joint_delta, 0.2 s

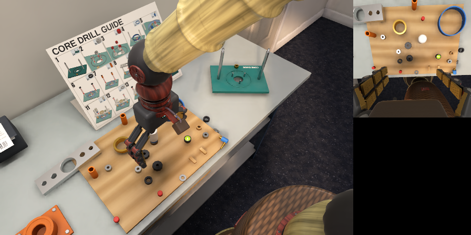R joints -12 5 10 122 0 42 12, 453 90 146, 0 0 -100, 0 -100 0, 132. Torso joints 145. Camera 170 294 700, 46 -42 -78, -69 -72 -1

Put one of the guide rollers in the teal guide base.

R500493496498500512500500 T482
